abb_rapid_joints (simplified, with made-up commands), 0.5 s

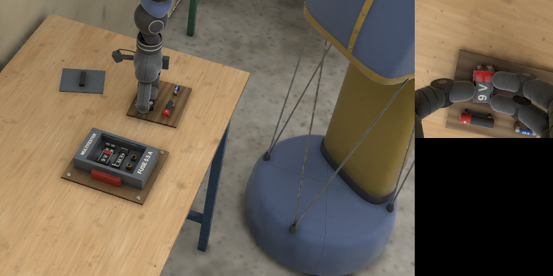R joints 108 26 -114 108 -70 9 -64, 722 -76 23, 1 0 -100, -59 -81 -1, 18, tips 0 -22 159, 15 19 160, -15 19 160. Torso joints 589. Base. Camera 1354 1005 1243, -42 -54 -73, -85 52 10
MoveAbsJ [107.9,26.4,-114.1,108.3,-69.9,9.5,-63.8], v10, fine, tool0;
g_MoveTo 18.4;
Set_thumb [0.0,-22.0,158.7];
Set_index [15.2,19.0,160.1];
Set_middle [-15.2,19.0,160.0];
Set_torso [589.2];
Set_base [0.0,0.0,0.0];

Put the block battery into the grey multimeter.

MoveAbsJ [109.3,26.9,-112.9,109.3,-70.6,9.0,-61.6], v50, fine, tool0;
g_MoveTo 3.4;
Set_thumb [0.0,-17.0,156.5];
Set_index [15.2,14.1,158.0];
Set_middle [-15.2,14.1,157.9];
Set_base [0.0,-0.1,0.0];
